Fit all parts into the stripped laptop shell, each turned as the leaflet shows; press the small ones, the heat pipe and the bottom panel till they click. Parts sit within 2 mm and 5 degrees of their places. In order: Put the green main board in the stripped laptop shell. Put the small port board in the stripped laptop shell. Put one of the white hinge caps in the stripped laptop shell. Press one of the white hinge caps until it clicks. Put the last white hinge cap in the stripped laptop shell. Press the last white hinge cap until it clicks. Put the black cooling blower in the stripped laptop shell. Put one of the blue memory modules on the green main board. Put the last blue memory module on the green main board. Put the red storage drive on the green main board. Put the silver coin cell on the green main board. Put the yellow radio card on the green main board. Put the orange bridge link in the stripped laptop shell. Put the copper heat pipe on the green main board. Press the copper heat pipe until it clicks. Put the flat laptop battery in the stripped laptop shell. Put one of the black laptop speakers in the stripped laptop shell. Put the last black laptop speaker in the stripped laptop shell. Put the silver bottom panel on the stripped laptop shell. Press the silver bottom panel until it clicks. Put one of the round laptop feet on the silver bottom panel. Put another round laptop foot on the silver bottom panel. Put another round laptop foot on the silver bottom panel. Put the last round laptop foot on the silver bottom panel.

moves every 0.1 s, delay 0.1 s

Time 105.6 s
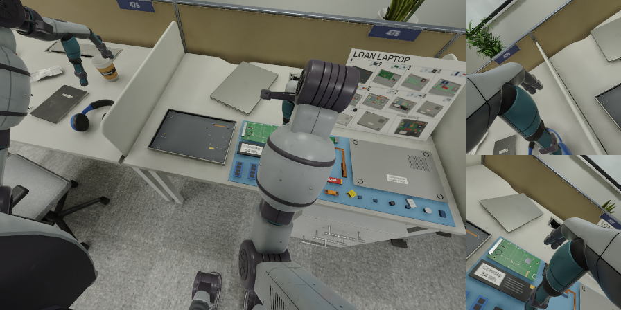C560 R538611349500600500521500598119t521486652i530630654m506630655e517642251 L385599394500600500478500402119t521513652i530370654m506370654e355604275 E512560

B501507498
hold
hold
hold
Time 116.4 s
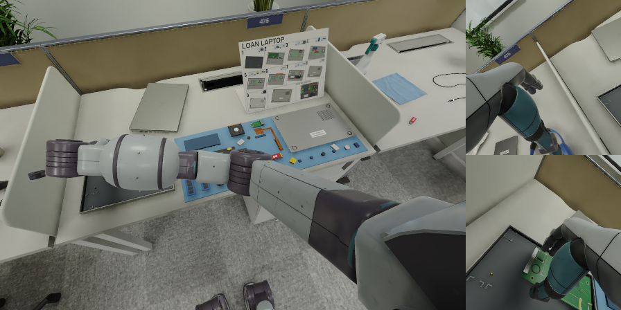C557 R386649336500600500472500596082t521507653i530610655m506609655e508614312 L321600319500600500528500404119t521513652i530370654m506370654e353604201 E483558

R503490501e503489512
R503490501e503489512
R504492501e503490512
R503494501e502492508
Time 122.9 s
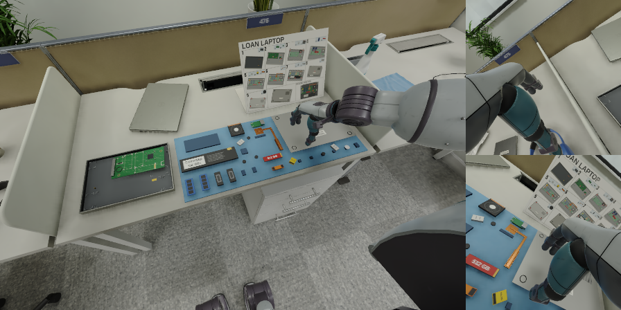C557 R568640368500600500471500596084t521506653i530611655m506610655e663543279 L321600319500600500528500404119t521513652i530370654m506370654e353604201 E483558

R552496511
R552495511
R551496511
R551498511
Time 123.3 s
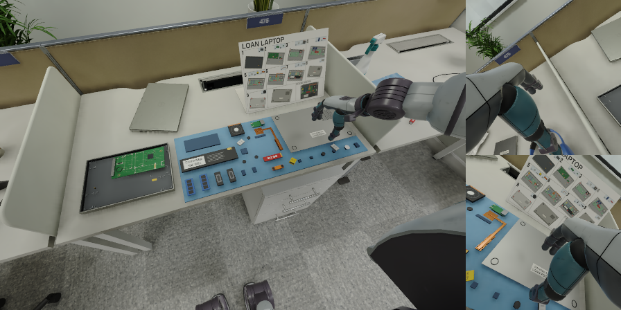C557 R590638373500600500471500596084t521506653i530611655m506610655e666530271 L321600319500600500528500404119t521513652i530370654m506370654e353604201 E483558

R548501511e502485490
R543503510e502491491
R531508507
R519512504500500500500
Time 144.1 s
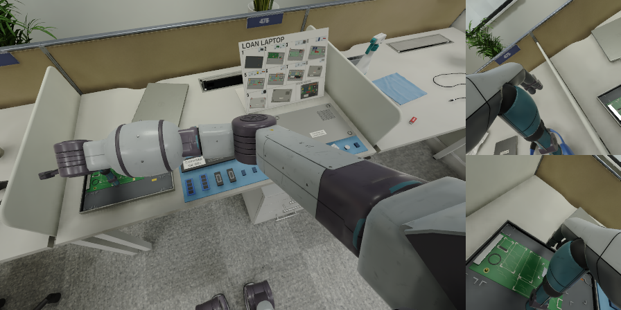C557 R388654337500600499471501596084t521487652i522627654m508554593e511599327 L321600319500600500528500404119t521513652i530370654m506370654e353604201 E483558

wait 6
R512498506t500507501i499496501
R526496512t500511501i499493501
R539496517t500512501i500491501e539499514
R545497519t500511500i500492499e544498515
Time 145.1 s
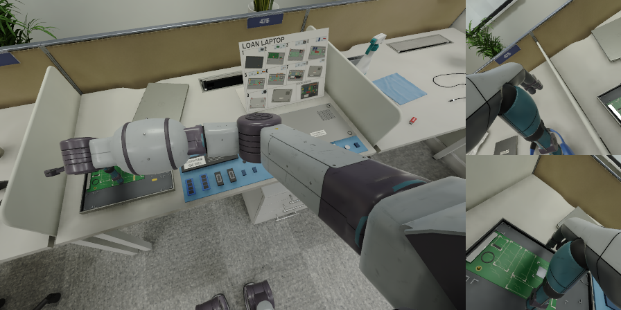C557 R395653341500600499471501596070t521496653i521618656m508554593e521599330 L321600319500600500528500404119t521513652i530370654m506370654e353604201 E483558

R548497521500501500500t500510500e548497514
R549498522t500511500e549498512
R549497522t500511500i500497499e550496510
R549499522t500511500i500493500e550495508
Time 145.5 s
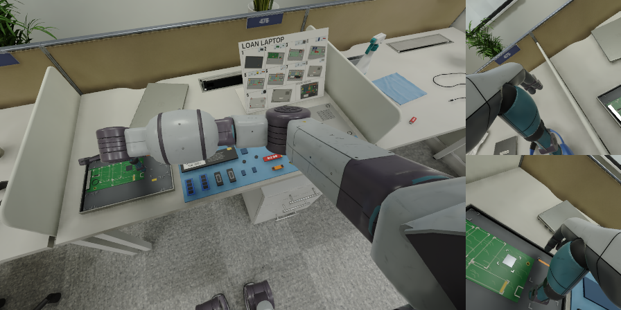C557 R415652349500600500472500596054t521509653i521612655m508554593e542598335 L321600319500600500528500404119t521513652i530370654m506370654e353604201 E483558

R549498522500501500500t500510500i500490500e549493506
R550499522t500510500i500490500e549493503
R550498521t500509500i500490500e549492501
R549499521t500508500i501490500e548490500
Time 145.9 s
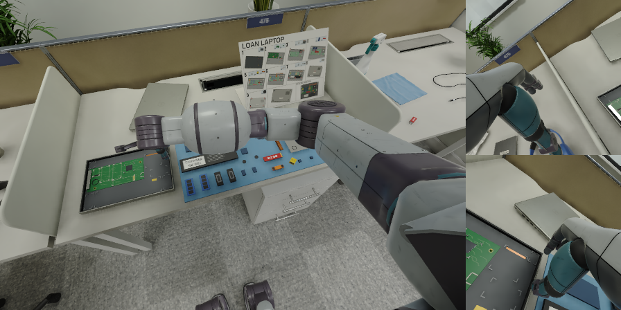C557 R436651359499600500473500596035t521522653i521600655m508554593e563595337 L321600319500600500528500404119t521513652i530370654m506370654e353604201 E483558

R549499522500501499500t500508500i501489500e547489499
R549498522t500509500i501489500e547488497
R550498522499501500500t500498500i500499500e547488494
R550498522t501508498i501490498m500500498e546487492
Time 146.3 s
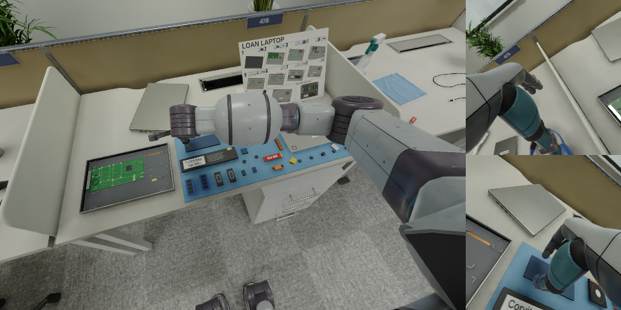C557 R457651367500600500473500596019t521532653i523587655m508554593e583590335 L321600319500600500528500404119t521513652i530370654m506370654e353604201 E483558

R549499521500501500500t500501500i500498500m501500500e545486491
R549499521t500503500i500497500e543485490
R549498522500501500500t500502500i500498500m500500501e542484489
R549497522500501500500t501517495i502482495m500500497e541484487
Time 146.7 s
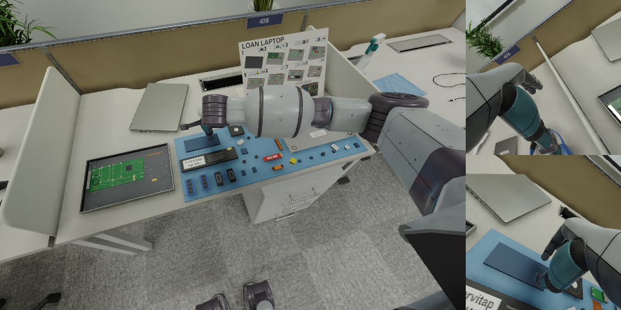C557 R478650377500600500475500597015t522533653i523584654m509554593e602584331 L321600319500600500528500404119t521513652i530370654m506370654e353604201 E483558

R550498522t499500500i500499500m499500500e539484486
R550499522500501500500t500506499i500495499m500500499e537483485
R550499521t499491503i498509503m500500502e535483484
R549498521i499505502e533483483
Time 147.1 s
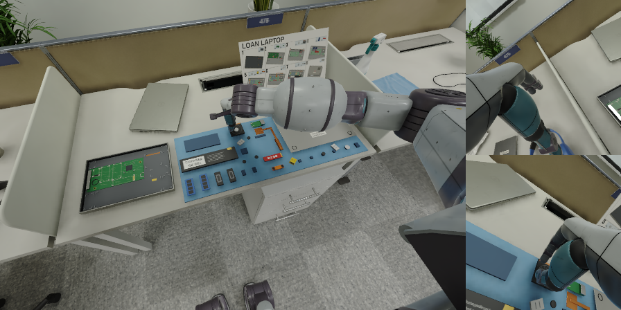C557 R499649386500600500476500597004t522541652i524576653m509554592e618577325 L321600319500600500528500404119t521513652i530370654m506370654e353604201 E483558

R549500521500501500500t500494501e531483483
R549501522e528484484
R546504521e524486485
R541506518500501500500
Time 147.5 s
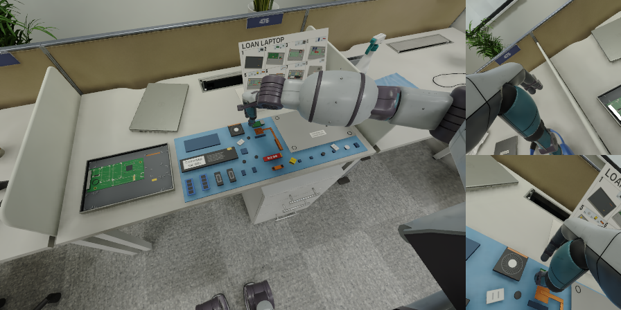C557 R520649395500600500477500597013t521534653i523582655m509554593e630570318 L321600319500600500528500404119t521513652i530370654m506370654e353604201 E483558

R529510513
R518514507
R508510503
hold
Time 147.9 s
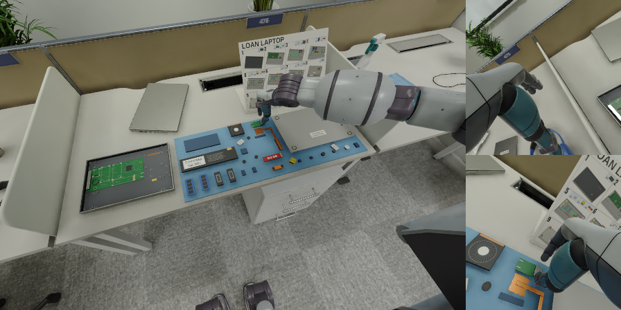C557 R531654400500600500477500597013t521534653i523582655m509554593e633570315 L321600319500600500528500404119t521513652i530370654m506370654e353604201 E483558

R500500500
hold
R499500500t500501500i500497499
R498501499t500505500i501494500
R496501499
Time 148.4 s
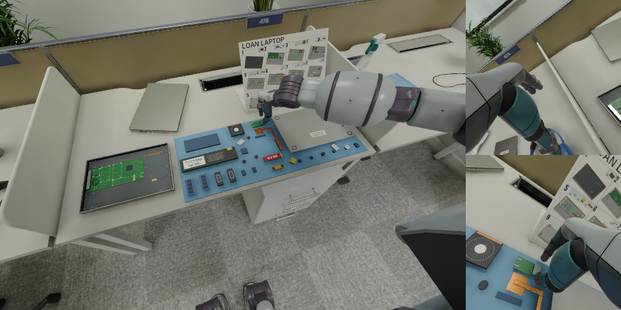C557 R531654400500600500478500597012t521535653i523580655m509554593e633570315 L321600319500600500528500404119t521513652i530370654m506370654e353604201 E483558

R495501499t500504500i501496500
R494501498t500503500i500498500
R495502498t501505499i501492498m500500499
R495502498t500499500i500499500m500501500
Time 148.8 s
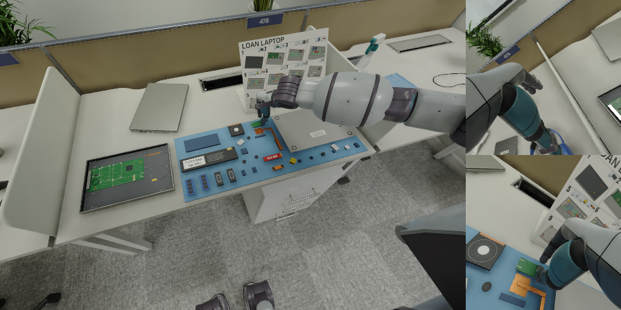C557 R529655399500600500477500597004t522540653i524575655m509554593e632571316 L321600319500600500528500404119t521513652i530370654m506370654e353604201 E483558

R496502499t500501500i500499500
R496502499t500509498i501492498m500500498
R496503499t500501500i500502500m500499500
R497504499m500500501
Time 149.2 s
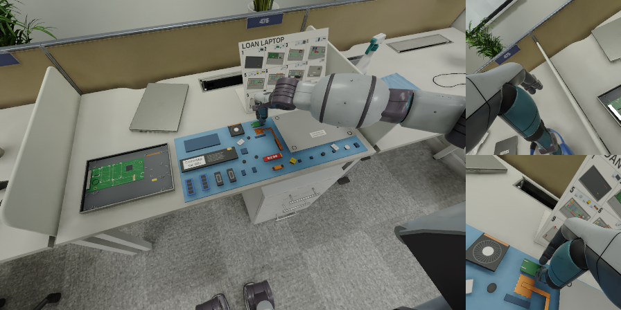C557 R527655398500600500478500597000t522546652i525568654m509555592e631572316 L321600319500600500528500404119t521513652i530370654m506370654e353604201 E483558

R498505500m500500501
R499505500
R500505500
R500505500
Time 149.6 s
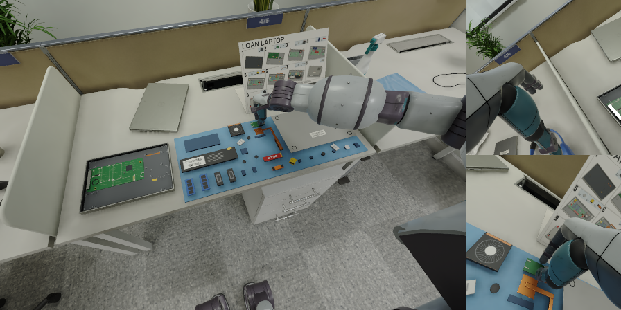C557 R526658398500600500478500597002t522542653i524574655m509554593e630573316 L321600319500600500528500404119t521513652i530370654m506370654e353604201 E483558

R500504500
R500503500
R500503500
hold
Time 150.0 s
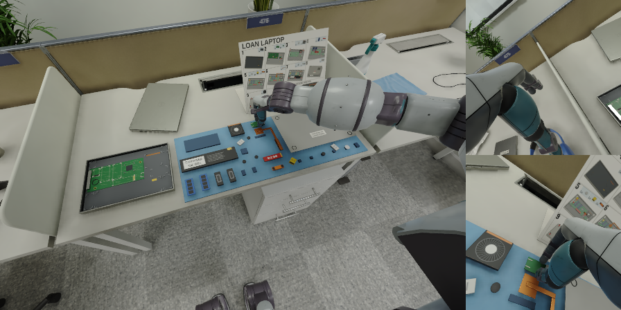C557 R526659398500600500477500597002t522542653i524574655m509554593e630574316 L321600319500600500528500404119t521513652i530370654m506370654e353604201 E483558

R500500500
Rt500503499i500497499
Rt501507498i501493498m500500496
Rt501511497i502490497
Rm500500496
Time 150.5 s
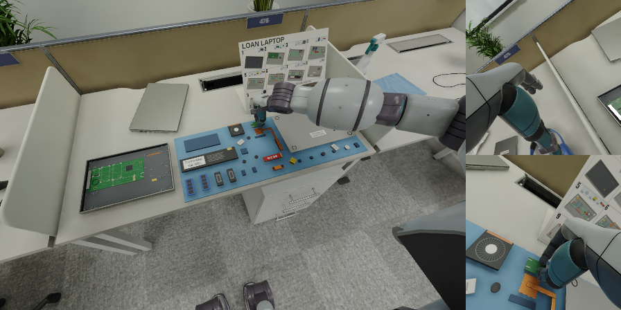C557 R526659398500600500477500597000t522544652i524572654m509554591e630574316 L321600319500600500528500404119t521513652i530370654m506370654e353604201 E483558

Rm500500496
Rt501508498m500500496
Rm500500496
R501501500m500500496
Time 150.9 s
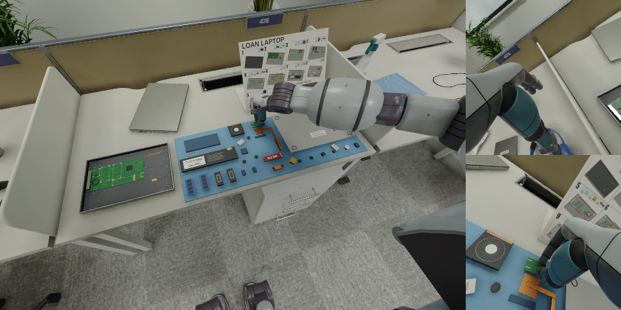C557 R526659398500600500478500597000t521544652i525572654m509555585e630574316 L321600319500600500528500404119t521513652i530370654m506370654e353604201 E483558

R501502500
Rm500500496
hold
hold
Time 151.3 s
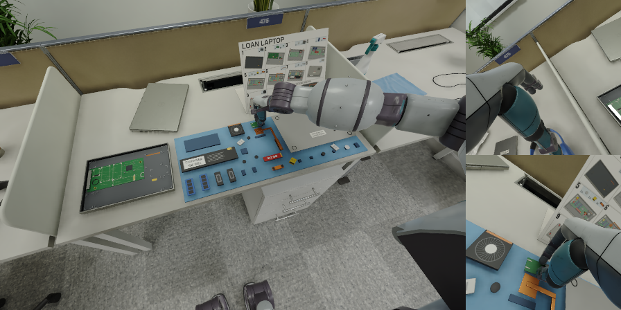C557 R526659399500600500477500597000t521544652i525572654m509555581e630574316 L321600319500600500528500404119t521513652i530370654m506370654e353604201 E483558

Rm500501498
R500502499
hold
hold
R500502500
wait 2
R499493499
R496486497500501500500
